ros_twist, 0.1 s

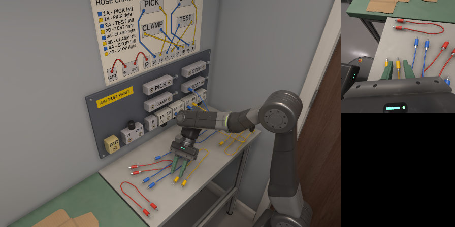R 482 159 47, -16 60 -79, 97 26 0, 29. Base. Camera 33 640 804, 58 -58 -57, -70 -71 0

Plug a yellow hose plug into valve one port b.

twist: {linear: {x: -0.005, y: -0.009, z: -0.102}, angular: {x: 0.00, y: 0.00, z: 0.00}}
gripper: {position: 0.029}
cmd_vel: {linear: {x: 0.000, y: 0.000}, angular: {z: 0.00}}
